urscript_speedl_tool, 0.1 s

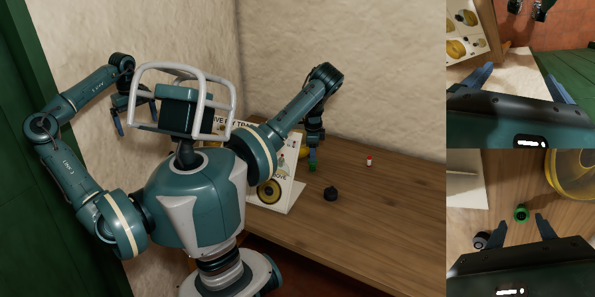R 257 986 1352, 1 100 0, 23 0 97, 60. L -343 649 1131, 0 100 0, -81 0 -59, 110. Base. Camera 1071, -6 56 83, 99 11 0

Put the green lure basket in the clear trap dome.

speedl(in_tool([-0.003, 0.008, 0.080, 0.00, 0.00, 0.00]), a=5) # right
rq_move(117) # right
speedl(in_tool([0.000, 0.000, 0.000, 0.00, 0.00, 0.00]), a=5) # left
rq_move(0) # left
set_base([0.000, 0.000, 0.00])
